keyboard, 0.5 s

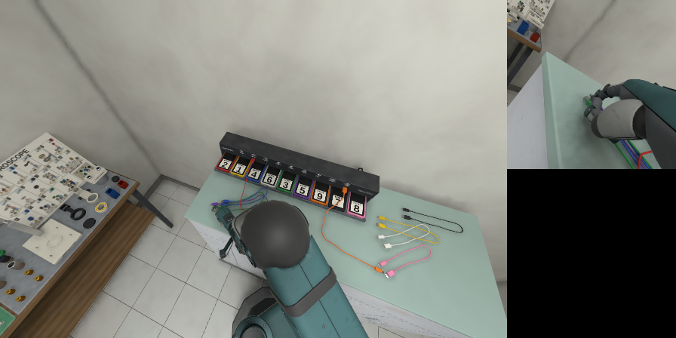R -126 787 288, -17 95 25, -52 -30 80, 0, tips 32 78 95, 28 111 121, 6 40 64. Base. Head 60 55. Camera 784, 0 82 57, 100 0 0

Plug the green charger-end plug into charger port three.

> a41 f1 q3 index 0 -1 0
